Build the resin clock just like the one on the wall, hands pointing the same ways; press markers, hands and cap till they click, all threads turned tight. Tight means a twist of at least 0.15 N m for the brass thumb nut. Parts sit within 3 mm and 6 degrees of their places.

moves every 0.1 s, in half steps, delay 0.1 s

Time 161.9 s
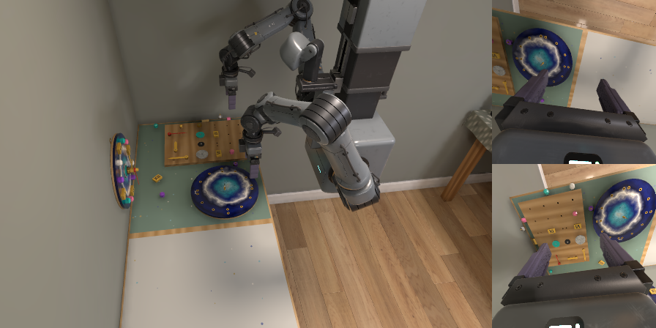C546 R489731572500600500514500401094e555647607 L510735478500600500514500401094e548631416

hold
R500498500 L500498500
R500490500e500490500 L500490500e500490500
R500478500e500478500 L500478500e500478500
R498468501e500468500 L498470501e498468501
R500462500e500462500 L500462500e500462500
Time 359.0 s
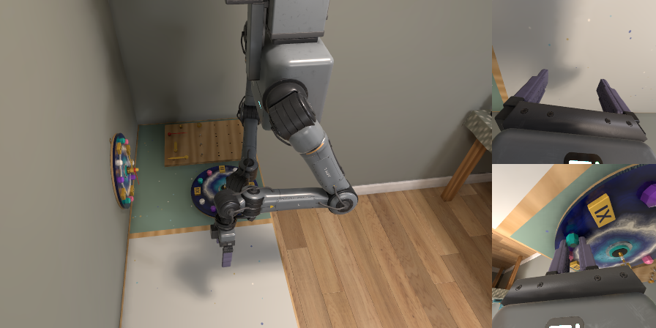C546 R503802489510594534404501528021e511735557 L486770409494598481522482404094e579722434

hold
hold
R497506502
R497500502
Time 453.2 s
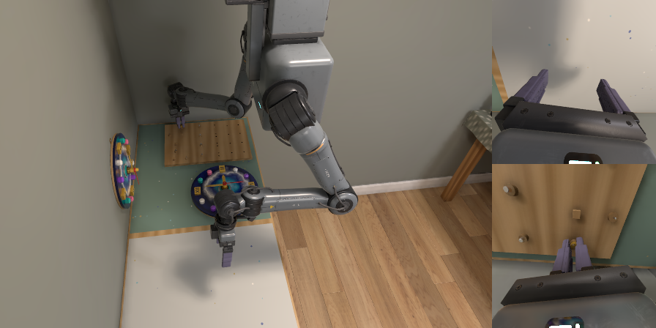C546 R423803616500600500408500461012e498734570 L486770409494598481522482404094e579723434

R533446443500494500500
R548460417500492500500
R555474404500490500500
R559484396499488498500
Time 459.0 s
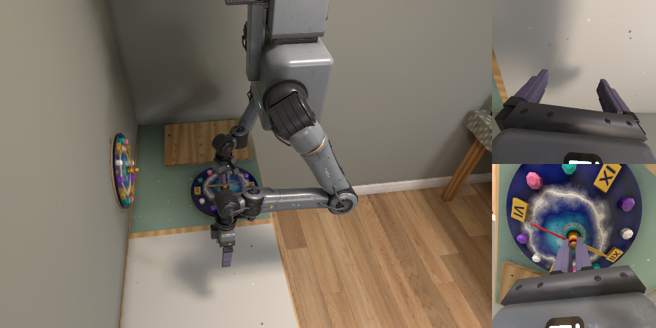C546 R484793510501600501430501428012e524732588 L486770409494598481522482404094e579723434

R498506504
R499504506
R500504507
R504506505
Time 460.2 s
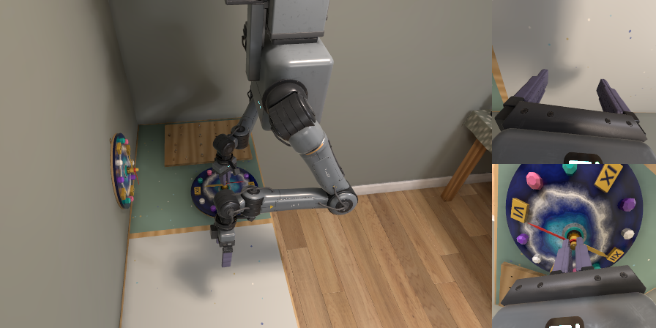C546 R484794510500600500430500429012e524732589 L486770409494598481522482404094e579723434

R502504499500500500500
R502506499
R502508499498500501500
R501508502
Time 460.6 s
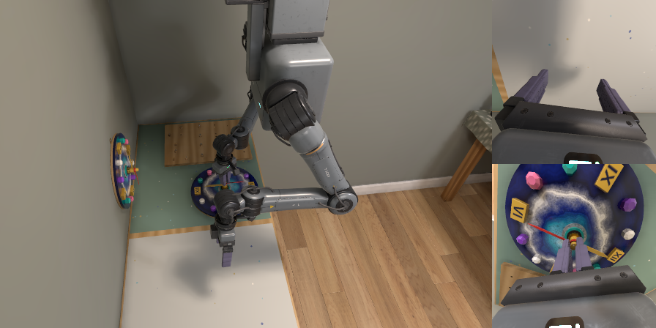C546 R484794510500600501430501429012e524732588 L486770409494598481522482404094e579722434

hold
R501508502501500502500
hold
hold
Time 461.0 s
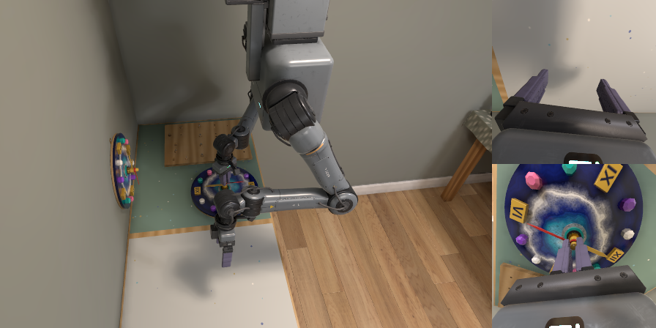C546 R484794510499600500430499429012e524732589 L486770409494598481522482404094e579723434

R500506500
R501506502
R500506503
hold
R502506503
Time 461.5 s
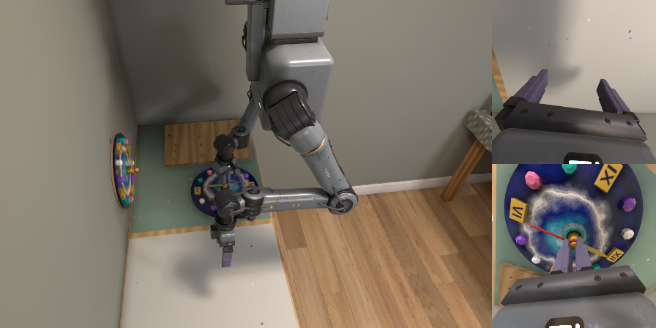C546 R484794510499600500430499429012e524732589 L486770409494598481522482404094e579723434

R504506502
R503506500
hold
R503506498
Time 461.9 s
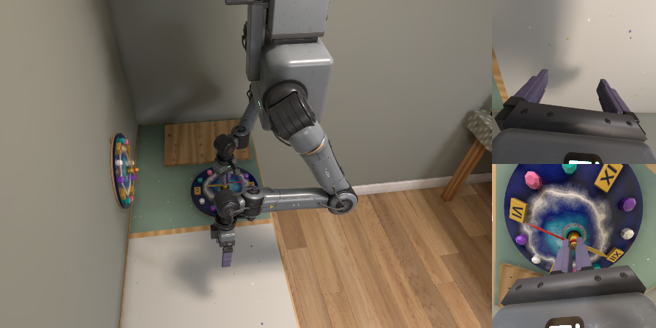C546 R484794510499600500430499429012e523732589 L486770409494598481522482404094e579723434

R502506499
R499506498
hold
hold
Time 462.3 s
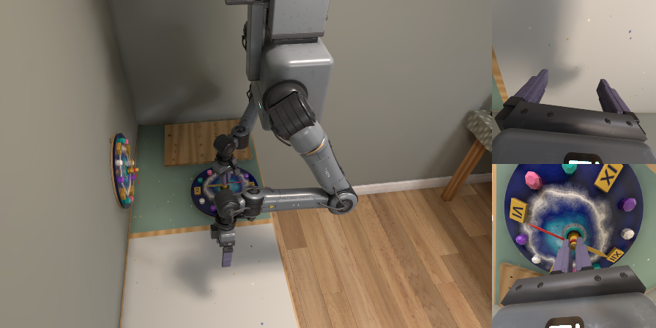C546 R484794510499600501430500429012e523732589 L486770409494598481522482404094e579723434

R497506500
R497504502
hold
R500506503
R499506506
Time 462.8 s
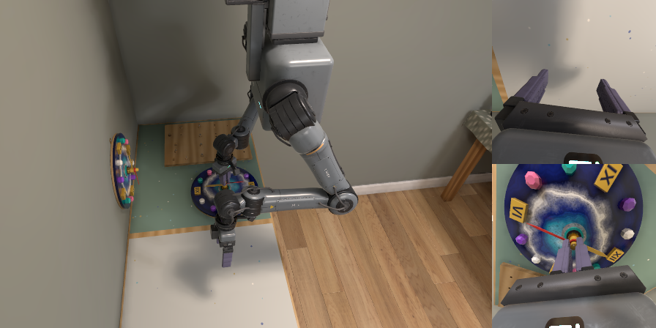C546 R484794510499600500430500429012e524732589 L486770409494598481522482404094e579723434

hold
R502506506
R504506505
R505506504
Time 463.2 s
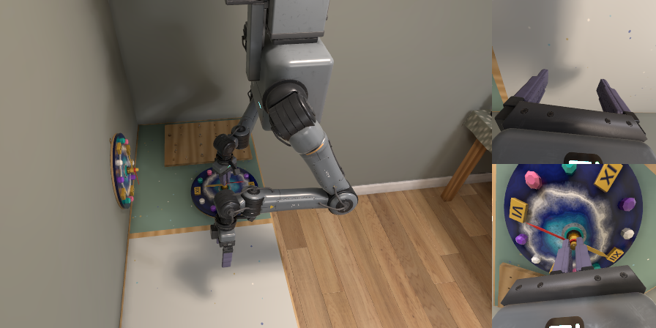C546 R484794510499600500430499429012e524732589 L486770409494598481522482404094e579723434

R506506505
R507506502
R508508501
hold
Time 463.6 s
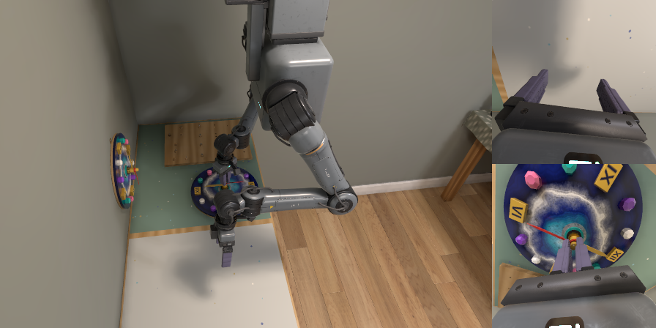C546 R484794510498600500430499429012e523732590 L486770409494598481522482404094e579723434

R509506498
R509506496
hold
R508506494
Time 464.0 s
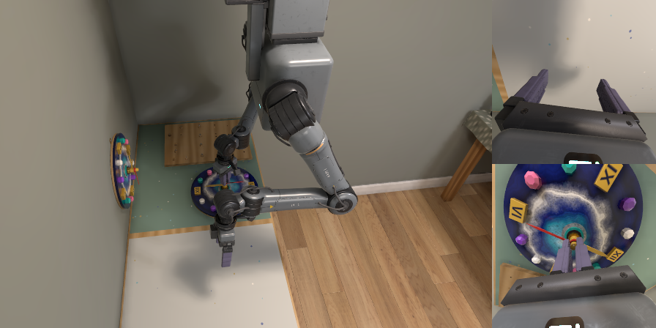C546 R484794510498600501430499429012e522732590 L486770409494598481522482404094e579723434

R507506492
R506506491499498498500
R504506492
R503506490
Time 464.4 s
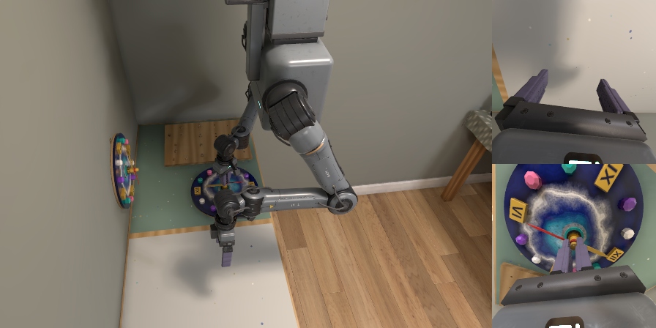C546 R484794510498600501430500429012e522732589 L486770410494598481522482404094e579723434

R500504490
hold
R500504493
R499504496
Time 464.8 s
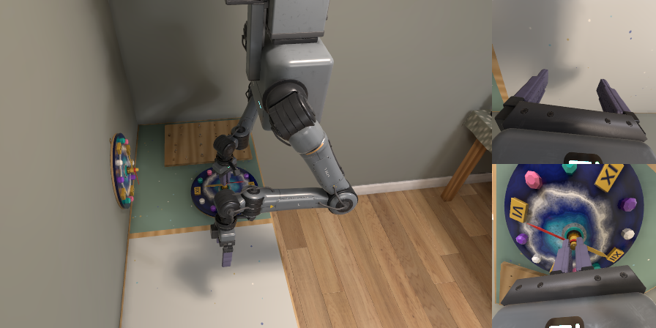C546 R484794510499600502430501428012e522732589 L486770410494598481522482404094e579723434

R499504498
R500504500
R500504503
R501504504
